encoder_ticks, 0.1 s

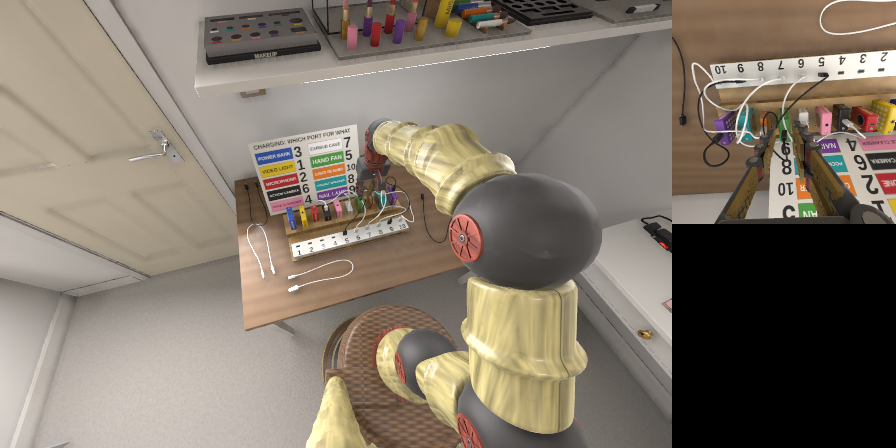R joints -9 -16 58 80 1 50 -6, 560 90 177, 15 4 -99, -25 97 0, 27. Torso joints 126. Base. Camera 44 193 821, 51 0 -86, 1 -100 0
1944,1862,2702,2960,2060,2611,1980,27,126,0,0,2048

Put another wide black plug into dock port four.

1950,1837,2681,2972,2050,2650,2036,27,126,0,0,2048
